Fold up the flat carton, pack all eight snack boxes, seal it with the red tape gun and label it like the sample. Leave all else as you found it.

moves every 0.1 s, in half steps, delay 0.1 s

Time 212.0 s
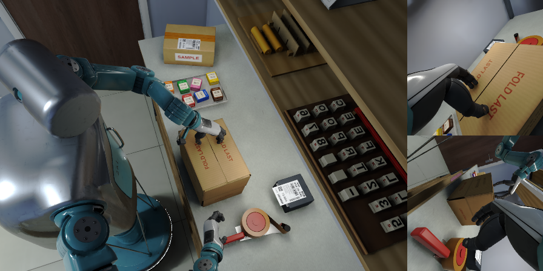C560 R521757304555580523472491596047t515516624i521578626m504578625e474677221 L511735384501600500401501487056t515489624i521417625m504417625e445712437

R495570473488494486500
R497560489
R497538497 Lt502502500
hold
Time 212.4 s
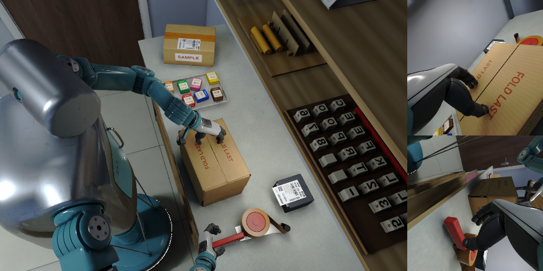C560 R520770300561577520468500595047t515516624i521578626m504578625e471686222 L511734384502600500401501487057t515489625i521417625m504417626e445711437

Lt502503500
hold
R503502500 Lm500495500
R513516504 L500516500
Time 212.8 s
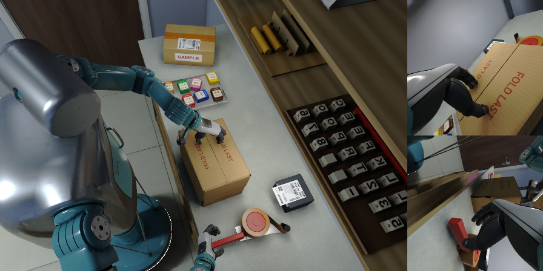C560 R520771299561577520469500595047t515516624i521578626m504578625e471686222 L511734384502600500401502487057t515489624i521417625m504417626e445711437

R524532509 L500520500m500496500
R532540510
R532538510
R527532509 Lm500497501
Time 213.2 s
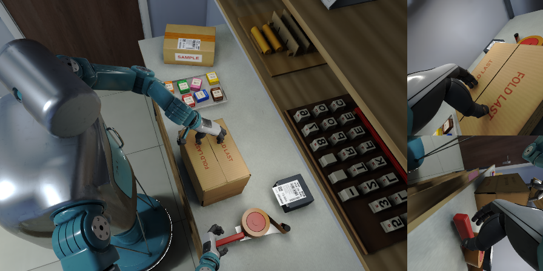C560 R526778301561577520469500595047t515516624i521578626m504578625e473694226 L511735384501600500401501487058t515489624i521417625m504416625e445712437

R520526508
R513514504 Lt503503500
Lm500498501
hold
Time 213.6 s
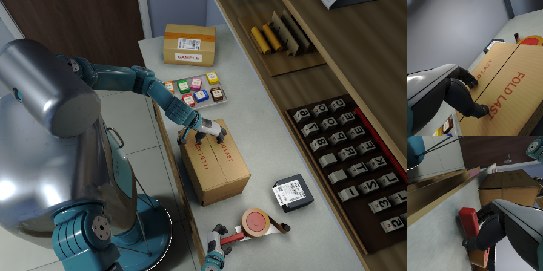C560 R529781302561577520469500595047t515516624i521578626m504578625e474697228 L511735384501600500401501487058t515490624i521417625m504416625e445712437

Rt500503500i500497500m500498500 Lt503502500
Rt500509500i500491500m500492500
Rt500513500i500487500m500488500
Rt500512500i500486500m500488500 Lt503501501
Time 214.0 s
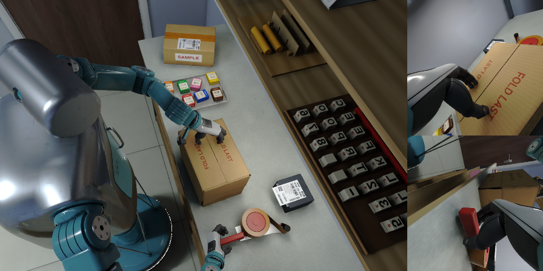C560 R529781302561577520469500595033t515523625i521570626m504571625e474697228 L511735384501600500401501487058t515490624i521417625m504417625e445712437

Rt500511500i500493500m500488500
Rt500504500i500494499m500495500
Rt500499500i500497499 Lt503501501
Rt501512496i500489497m500497498
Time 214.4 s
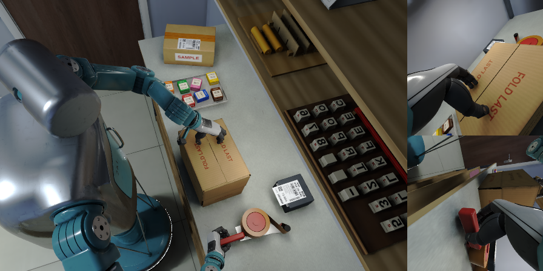C560 R529781302561577520469500595020t515528625i521563626m504563626e474697228 L511735384501600500401501487058t515490625i521417625m504417625e445711437

Rt503526490i499482493m501493496 Lt503500500
R501502501t504534485i499478491m501490495
Ri498478491 Lt501499500i500502500m500500501
Rt504534485i498476490m500489496 Lt501493500i500505500m500503500
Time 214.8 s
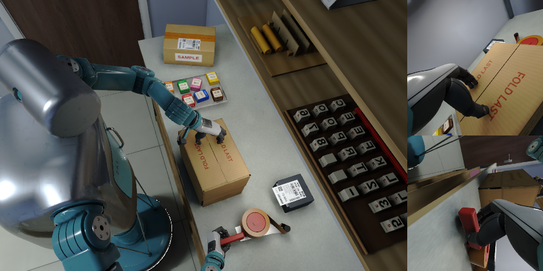C560 R529781302561577520469500595016t516531624i522561625m505562625e474697228 L511735384501600500401501487058t515490624i521417625m504417625e445711437

Lt501491500i500506500
Rt504531486i500476490 Lt501493500i500503500
Rt503529488i499479491m500491496 Lt501494500i500499500m500502500
Rt502526490i498481493m500492497 Lt501496500m500501500
Rt502523491i499482493m500493497 Lt501497500i500497500
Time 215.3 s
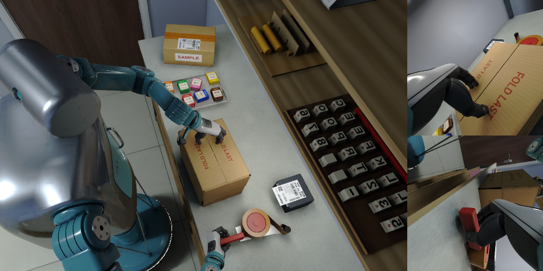C560 R529781302561577520469500595016t516531624i522561626m504562625e474697228 L511735384501600500401501487055t514489624i521421625m504417625e445712437

R503486503499500501500t502521492i498484494m501494497 Lt501498500
R509456505497498506500t502520493i500485494
R516428509496500510500t502519494i500485495 Lt501498500
R517420511496500513500t503522493i499483494m500492497 Li500498500
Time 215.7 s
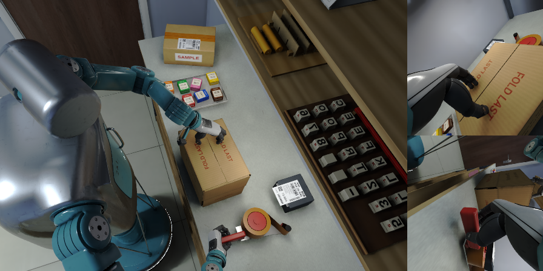C560 R530773303558579519468500595017t514531624i522562626m505564626e478689228 L511735384501600500401501487056t514489624i521420625m504418625e445712437

R519418512496500513500t504524491i498482493m500489496 Lt501499500
R519420512496500513500t505525491i498481493
R522424515496500513500t505524491i499482493m500489495
R525428514496500513500
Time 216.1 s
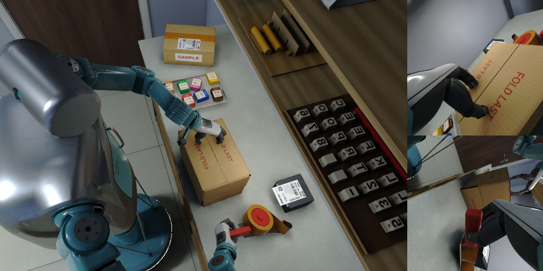C560 R533757305550585516468501595017t513531624i521561626m504564626e482678227 L511735384501600500401501487057t514490624i521419625m504418625e445712437

R526432516498502511500
R528436517498502511500t505523492i498483494 Lm500499500
R528440517498500511500 L499518501
R529442516499500510500t506522492i498484494
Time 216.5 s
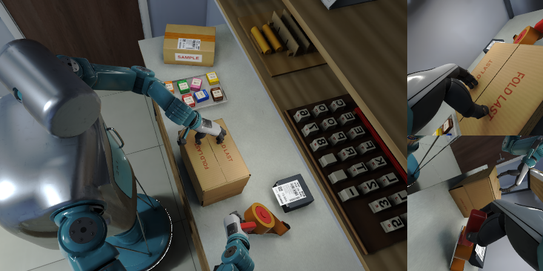C560 R538744308542590513468501595017t514531624i522561626m504564626e486674229 L511735384501600500401501487057t514490624i521418625m504418625e445712437

R529448516499500510500
R529454516498500511500t505521493i498485495m500491496e526482521
R529460516498500511500t504520493
R530464514498500511500
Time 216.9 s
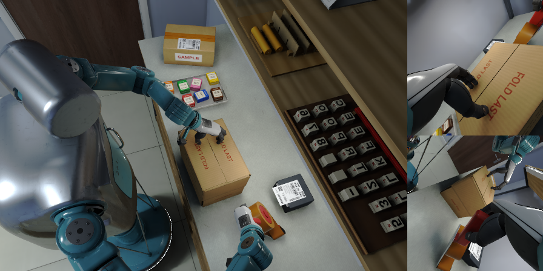C560 R544734311535593512468500595017t516530624i521561626m504563626e491671234 L511735384501600499401501487057t514490624i521418625m504417625e446712437

R528470514498502511500t503520493i499485494
R525474514495502512500
R529472516495510517500
R540464515499528531500
